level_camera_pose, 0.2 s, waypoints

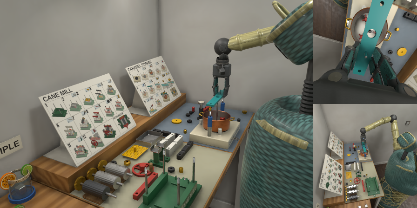R 319 414 1289, 0 100 -1, -87 1 48, 35. Base. Camera 632, -1 34 94, 100 3 0
R580603572500600499413501548035 B500500500

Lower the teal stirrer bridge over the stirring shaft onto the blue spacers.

R580604572500600499413501549026
